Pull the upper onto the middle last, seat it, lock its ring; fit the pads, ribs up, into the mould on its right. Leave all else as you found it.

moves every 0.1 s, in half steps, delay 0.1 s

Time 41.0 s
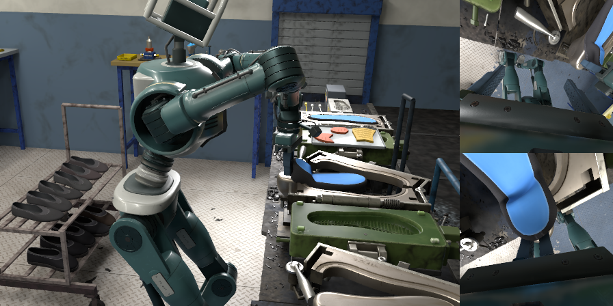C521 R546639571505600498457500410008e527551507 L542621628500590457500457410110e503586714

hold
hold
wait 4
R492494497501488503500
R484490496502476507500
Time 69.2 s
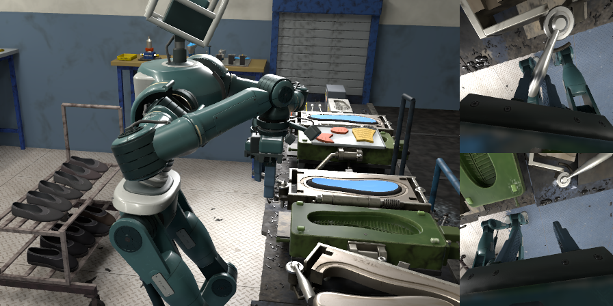C521 R523612484500600499485499401060e459580450 L523647575501600503443503418022e556599639

L477498447493460502500
L480498444491460501500
L483498442491458501500
L487498442491458501500
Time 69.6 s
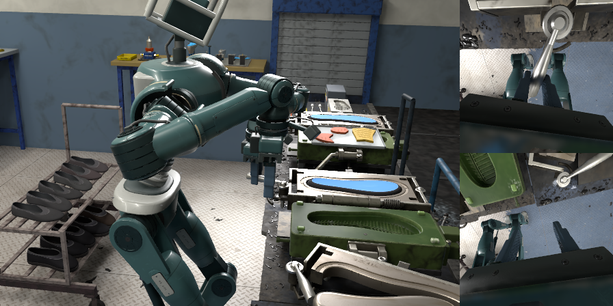C521 R522612484500600499485499401060e459580450 L520647570501600504468504405022e556600632

L489498443489458500500
L494498442490458498500
L498498442490458498500
L500498442490458498500
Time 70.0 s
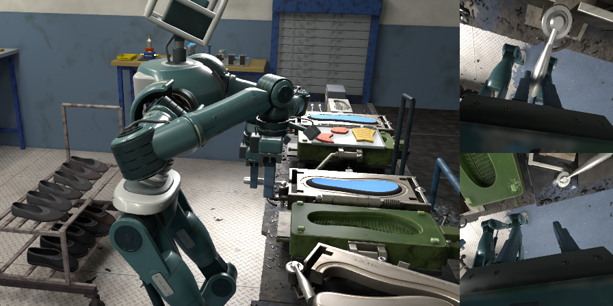C521 R522612484500600499485499401060e459580450 L518647564500600504496504400022e554601626

L504498444491458497500
L508498445491458497500
L510498444491456497500
L514498445491456497500
